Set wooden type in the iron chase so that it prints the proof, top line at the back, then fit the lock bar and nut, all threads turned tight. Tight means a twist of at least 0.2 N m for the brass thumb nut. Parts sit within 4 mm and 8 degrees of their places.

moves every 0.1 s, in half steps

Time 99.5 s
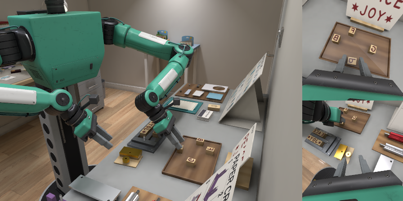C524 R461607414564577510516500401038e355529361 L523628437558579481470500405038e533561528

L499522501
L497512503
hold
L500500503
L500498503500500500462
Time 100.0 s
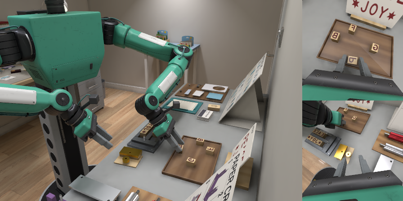C524 R461607414564577510516500401038e355529361 L523630437558579481469500405037e533563528

hold
L499498501
hold
hold
hold
L500476503
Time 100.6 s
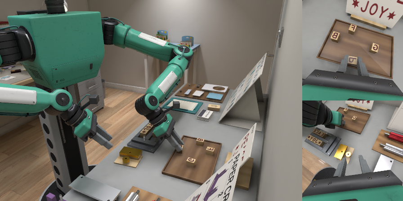C524 R461607414564577510516500401038e355529361 L523630437558579481469500405027e533563528

L497454503500502500500
L492444506500516500500e515464516
L486448512500534500500e522456536
L474460520500556500500e524460562
L463476529500572500500e524464584
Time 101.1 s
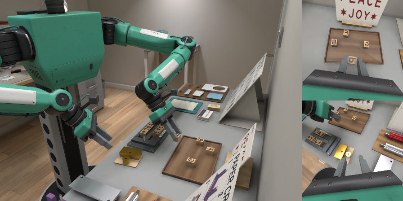C524 R461607414564577510516500401038e355529361 L519618440550579464441500419027e537554536

R500498503500500500500 L458488532500582500500e520464594
L459494530499586501500e513464593
L459498528499586501500e510458584
L459500528500586500500e506450568
L458502529501586501500e505438551
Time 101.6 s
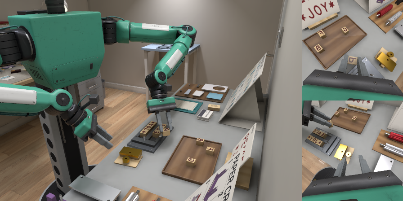C524 R462607414564577510516500401038e355529361 L508617448510579440401501484027e541543558

L456504531501586501500e504420520
L456508531499580501500e501406487
L458508529499568501500
L465510527500548500500e495426455
L471510523501528499500e497472479
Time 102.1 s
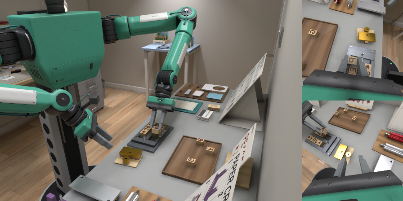C524 R461607414564577510516500401038e355529361 L498620456474579444409500542027e541522556

L480508517500514500500e500500494
hold
L497500503
hold
L497500500
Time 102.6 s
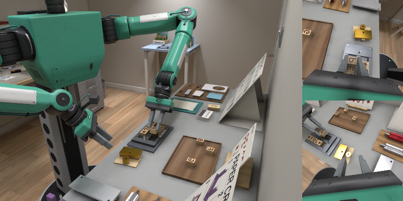C524 R462607414564577510516500401038e355529361 L496621457472579445411500546027e541522556

L497506503
L497516503501500499500e503520500
L497524503e503540506
L497528503e503546511
L497526503e502542510
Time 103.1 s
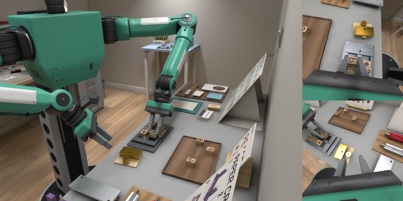C524 R462607414564577510516500401038e355529361 L496626457472579446411500546027e542529558

L499524501e502534504
L499518501e499532504
L499508501e499524507
L499502504e499518510
L499502507e499514510
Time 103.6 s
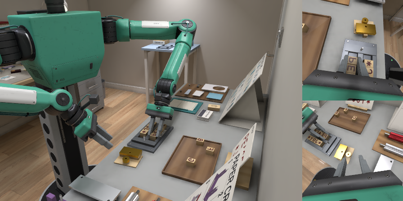C524 R461607414564577510516500401038e355529361 L496629457472579445411500546027e542536560

Le499512507
hold
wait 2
L499498501500500500500
hold
hold
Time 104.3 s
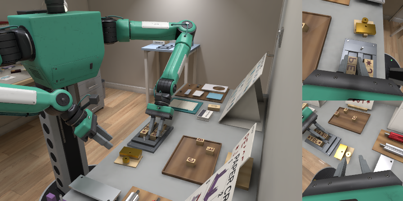C524 R462607414564577510516500401038e355529361 L496629458472579445411500546027e541538562

hold
L499498501500500500511
hold
hold
hold
L496494502
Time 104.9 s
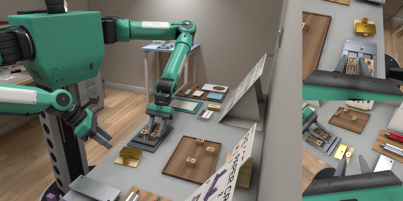C524 R462607414564577510516500401038e355529361 L496629458472579445411500546038e541538562

L497476503
L493458496501500499540
L473450473501496499540
L452456449501494499540e501498442
L434474430504490498529e500518414
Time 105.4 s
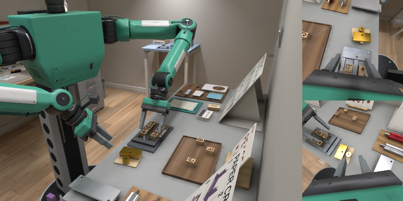C524 R462607414564577510516500401038e355529361 L491620452474580446410500544081e542535557

L428492422504486498500e495536401
L434502427503486500500e488542403
L446502440500490500500e486532420
L458502457e485526438
L469502472500498500500
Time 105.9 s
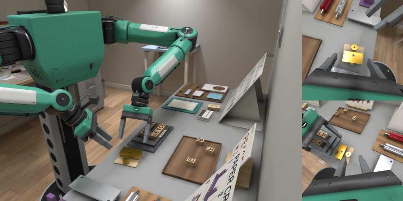C524 R461607414564577510516500401038e355529361 L475620435479581445406500535092e539543535

L487502488
R500498503
L500498503
hold
L497506503
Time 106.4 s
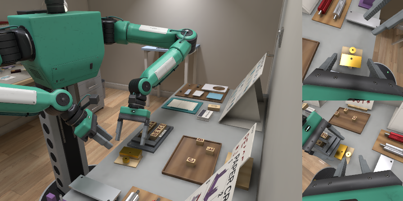C524 R462607414564577510516500401038e355529361 L473620433479581446406500535092e538544533

L500528503499500499500
L500546503
L500542503
L500528503
L500516503e497510497
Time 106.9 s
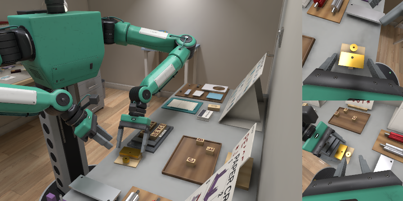C524 R462607414564577510516500401038e355529361 L473629433480581445406500535092e537552533

L500508503e498502496
Le498500496
L499500501
L499500501499500499460
L500500503499500499460
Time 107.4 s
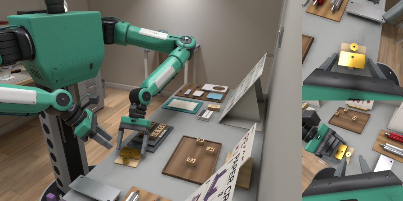C524 R462607414564577510516500401038e355529361 L473630433480581445406501535086e537553533

L500498503500500500460
L500498503500500500490
L499498501500500500490
L499498501500500500490
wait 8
L499472501
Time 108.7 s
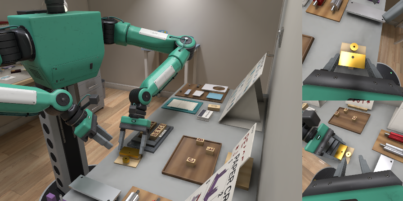C524 R462607414564577510516500401038e355529361 L474630433480581445406501535077e537553533

L502446507500502500500e509454502
L519436533499508501500e516432530
L536444565499512501500
L550466585500514500500
L553490588501514501500e512448589
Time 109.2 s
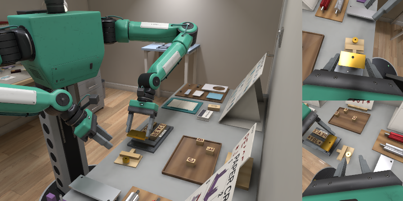C524 R462607414564576510516500401038e355529361 L482618446475581447410500543077e541538546

L539512567501510501500e506470565
L523522540500506500500e502494537
L509518519e499504513
hold
hold
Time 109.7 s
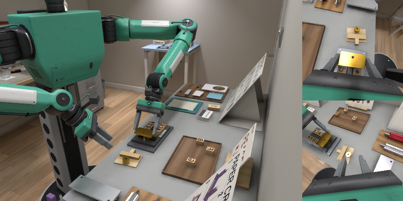C524 R462607414564577510516500401038e356528361 L487622454473581448411500546077e542535555

hold
hold
L499502501
L499506501
L499510501
L499510501
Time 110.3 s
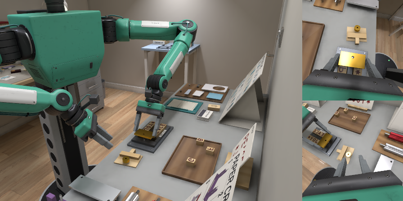C524 R462607414564577510516500401038e356528361 L487624454473581448411500546077e542536555

L497508503
L499508501
L499508501
L497508503
L499508504
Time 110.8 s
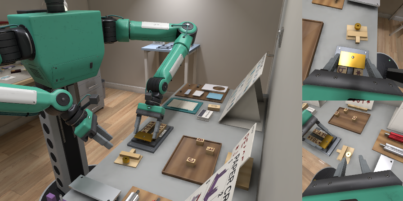C524 R462607414564577510516500401038e356528361 L487627454473581448411500546077e541539555

L500510503
L499510501
L499508501
L497504503
hold
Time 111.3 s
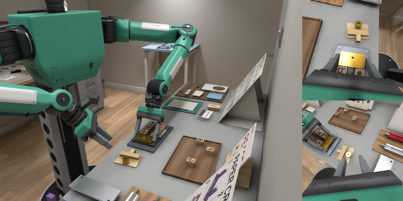C524 R462607414564577510516500401038e356528361 L487629454473581448411500546077e541541554

hold
L499498501500500500510
L499500501
hold
R493488496
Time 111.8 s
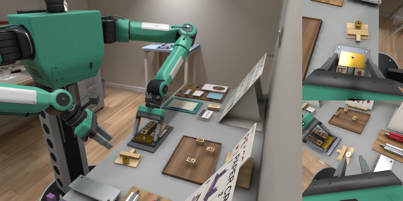C524 R461607414563577510516500401038e356528361 L487629454472581448411500546087e541541554

R485470484500504500500
R473448470500508500500 L497486500e503486497
R465430458500514500500 L496462496501498499460e504470496
R456416450500520500500 L485452475510496495460e502462459
R453406444500522500500 L469460445523494489460e493460391
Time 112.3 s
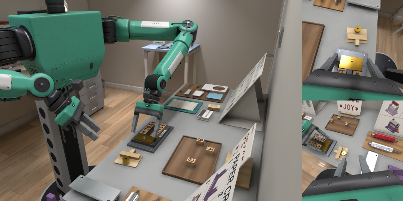C524 R453590404564576503504500400038e339522364 L485623450475584452410499544087e542536551

R456412447500522500500 L456478423539492481500
R462422450500518500500 L453492412551490476460
R470438459500512500500 L454502413554488476480e427460300
R477452471500508500500e461498516 L456506423548488479500
R485468487 L461508438537492485500
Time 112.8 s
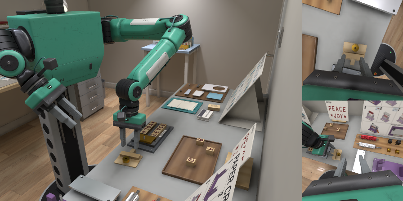C524 R444573392564576495492501400038e320521370 L473622428497600492407500536042e527527504

R494482497 L471508455522496490500
L483506471511498494500
R502498504 L494502489
hold
hold
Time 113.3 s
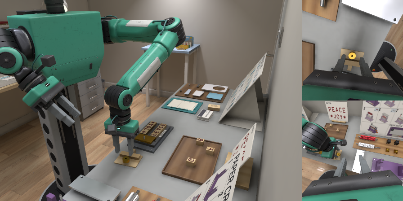C524 R443572392564576495492500400038e319521371 L470624423501600500406501534042e518528492

hold
hold
hold
L501500501
hold
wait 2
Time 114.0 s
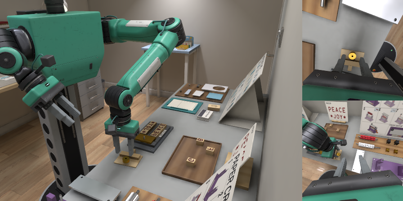C524 R443572392564576495492500400038e319521371 L470624422501600500406501535042e518528492

L502518510
L504538514500500503500
L502542513
L502532507
L500522503
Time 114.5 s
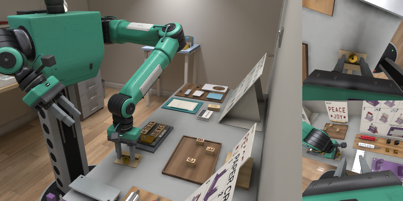C524 R443572392564576495492500400038e319521371 L471632424499600500406499534042e518533492

L499512501
L499504501
hold
L500498503500500500460
L500498503500500500460
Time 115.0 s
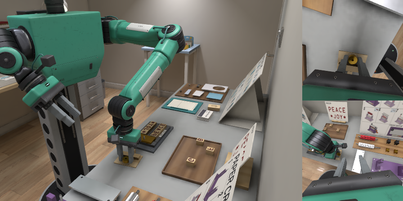C524 R443572392564576495492500400038e319521371 L471634424499600500406499534026e518535492

L500498503500500500470
hold
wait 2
L499478501500496500500
L500456503500488500500
L502442507500468500500
